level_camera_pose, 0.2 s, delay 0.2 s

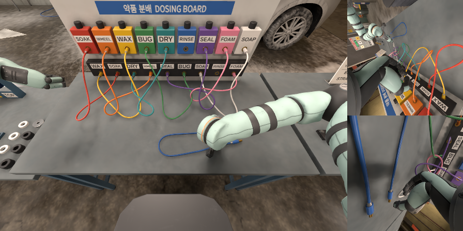R 206 442 269, 79 59 14, -37 27 89, 24, tips 12 11 104, 15 47 91, 4 49 105. L -348 251 316, -1 59 80, -95 -27 18, 0, tips 15 -32 90, 15 -50 91, 5 -37 62. Base. Head 0 45. Camera 1327, 0 81 58, 100 0 0
R551611317579559514463527589024t500500500i500500500m500500500 L413563329499559580405473518000t500500500i500500500m500500500 B500500500 E500500

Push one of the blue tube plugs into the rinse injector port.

R552612317579560514464527589024m500499500 Lt500496498i501506498m500500499
